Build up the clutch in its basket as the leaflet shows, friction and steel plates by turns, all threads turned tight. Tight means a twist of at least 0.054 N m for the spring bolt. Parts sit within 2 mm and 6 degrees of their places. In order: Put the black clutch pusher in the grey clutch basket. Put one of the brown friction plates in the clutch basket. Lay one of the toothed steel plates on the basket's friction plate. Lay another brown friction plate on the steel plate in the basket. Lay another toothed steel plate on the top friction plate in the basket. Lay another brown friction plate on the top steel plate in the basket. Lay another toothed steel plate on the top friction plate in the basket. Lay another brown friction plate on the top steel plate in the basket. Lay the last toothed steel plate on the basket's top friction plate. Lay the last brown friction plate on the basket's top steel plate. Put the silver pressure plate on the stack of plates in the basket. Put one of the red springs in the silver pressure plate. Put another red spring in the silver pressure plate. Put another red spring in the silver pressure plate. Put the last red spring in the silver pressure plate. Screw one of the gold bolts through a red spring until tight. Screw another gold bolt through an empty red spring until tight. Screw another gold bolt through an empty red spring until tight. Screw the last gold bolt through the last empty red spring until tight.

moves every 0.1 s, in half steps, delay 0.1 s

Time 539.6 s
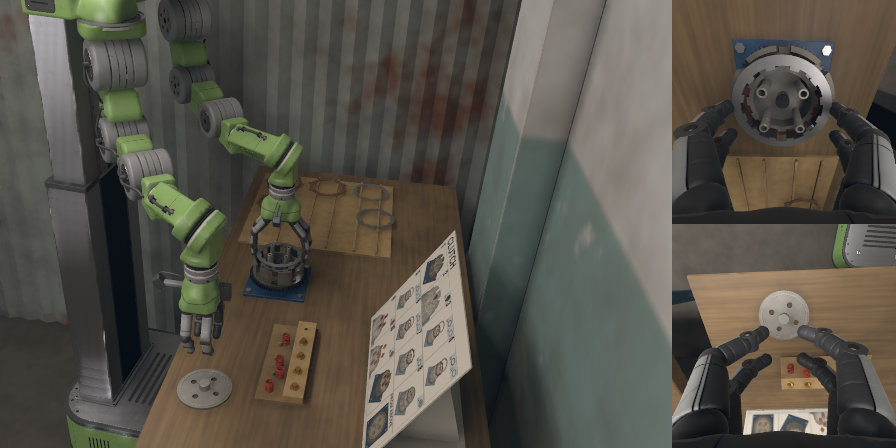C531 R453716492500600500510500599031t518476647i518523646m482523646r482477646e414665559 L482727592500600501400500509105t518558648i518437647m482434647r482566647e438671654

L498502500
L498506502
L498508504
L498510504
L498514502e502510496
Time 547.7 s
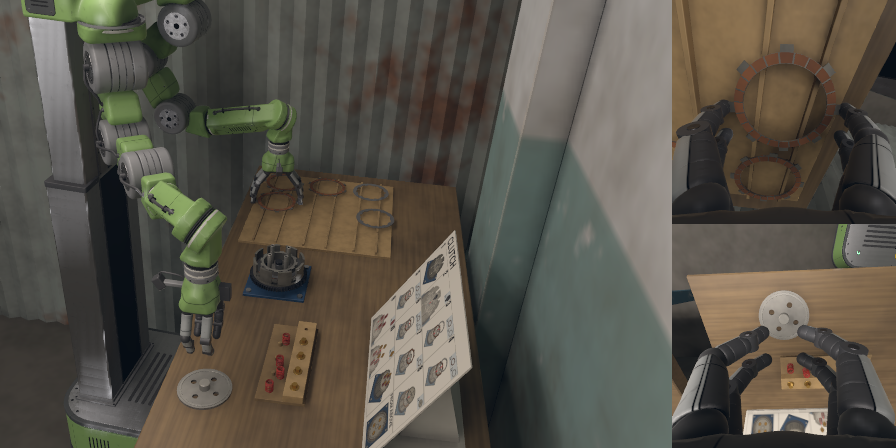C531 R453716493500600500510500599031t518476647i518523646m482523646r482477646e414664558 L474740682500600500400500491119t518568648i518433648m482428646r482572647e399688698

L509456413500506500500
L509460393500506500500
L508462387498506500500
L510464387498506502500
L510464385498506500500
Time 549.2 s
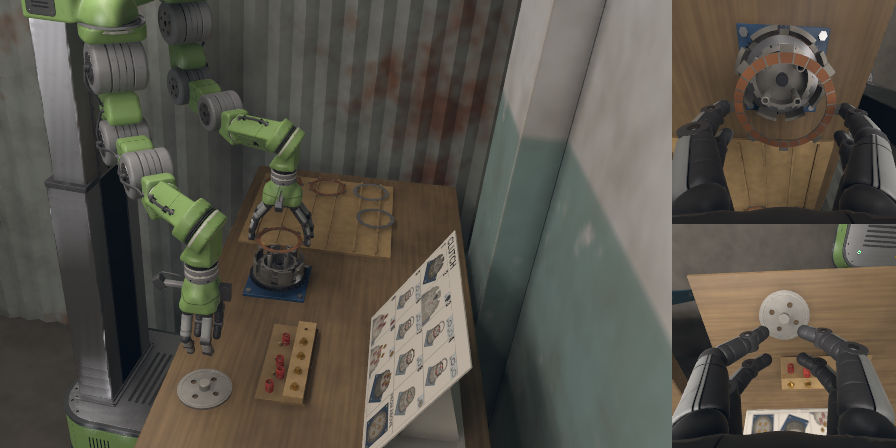C531 R453716492500600500510500599031t518476647i518523646m482523646r482477646e414664559 L482721595499600501400499508119t518568648i518433648m482428646r482572647e437667658

L501534488
R498496504 L500522500
L500512504
L500506502
L500502502
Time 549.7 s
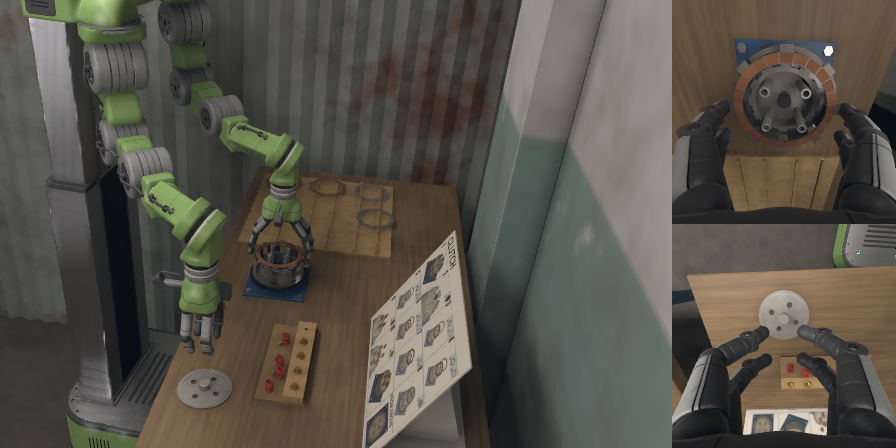C531 R453716493500600500510500599031t518476647i518523646m482523646r482477646e414664559 L483727592499600500400499508119t518568648i518433648m482428646r482572647e438669655

hold
hold
hold
hold
L498500504
L498502502500502500500
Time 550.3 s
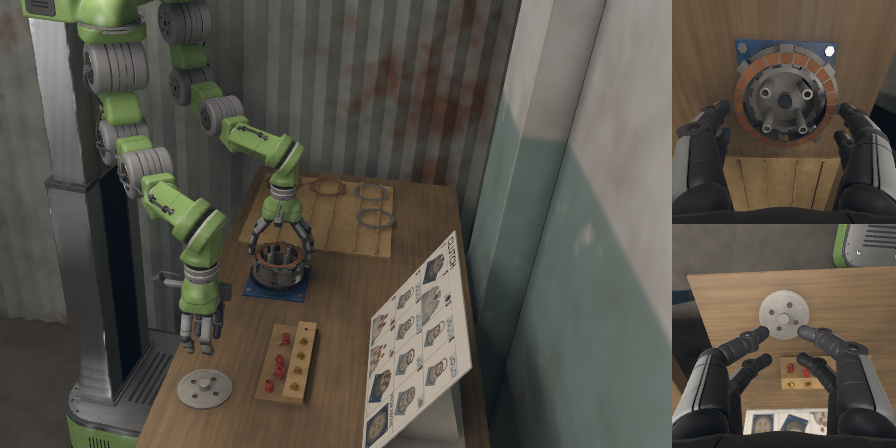C531 R453716492500600500510500599031t518476647i518523646m482523646r482477646e414664559 L483727592500600500400500508119t518568648i518433648m482428646r482572647e438669655

L498506502
L498510502
L498514502
L498516502
L498516502
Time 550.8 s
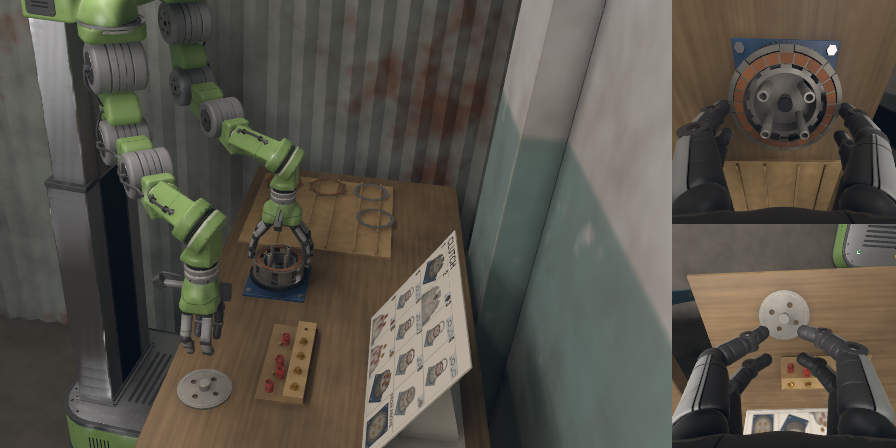C531 R453716492500600500510500599031t518476647i518523646m482523646r482477646e414664559 L483730592500600500400500509119t518568648i518433648m482428646r482572647e438670655

L498516502
L498512502
L498508502498500498500
L498506502
hold
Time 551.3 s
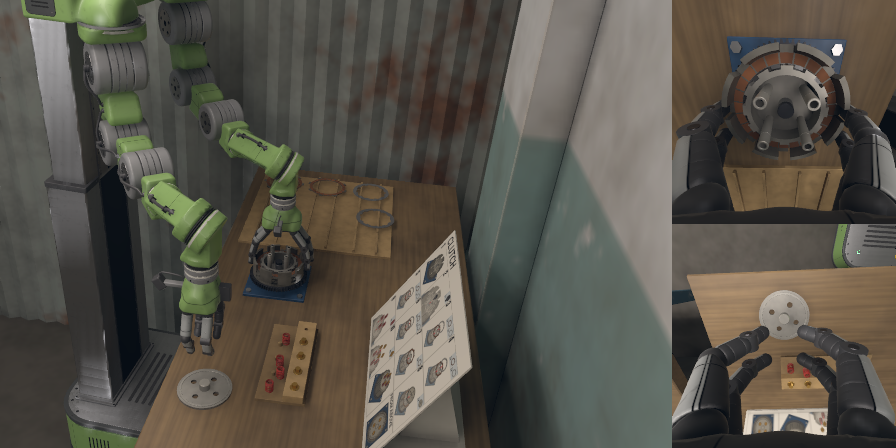C531 R453716492500600500510500599031t518476647i518523646m482523646r482477646e414664559 L483734592500600499400500509119t518568648i518433648m482428646r482572647e438672655

hold
hold
Lt500501501i500502501
Lt500498502i500503502
Lt500496502
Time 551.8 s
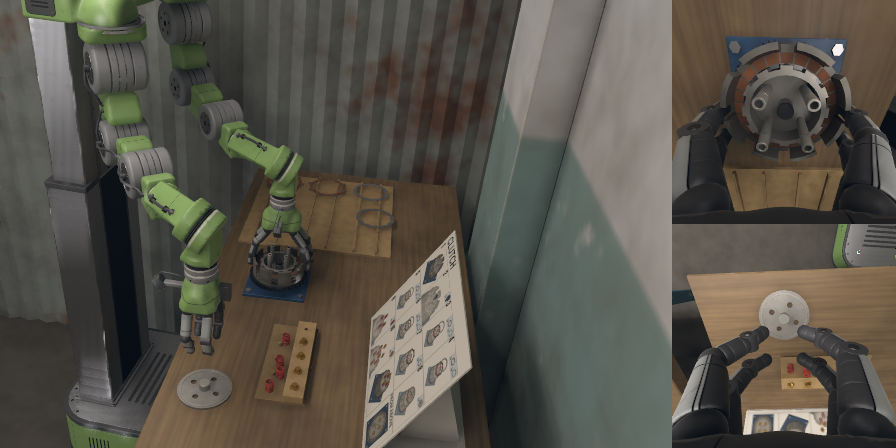C531 R453716492500600500510500599031t518476647i518523646m482523646r482477646e414664559 L483734592500600499400500509121t518570648i518433648m482428646r482572647e437672655

Lt500498501
Lt500501500i500501501
Lt500503499i500500501
hold
Lt500504498i500494498
Lt500502499i500493497
Lt500502499i500493497
Lt500502499
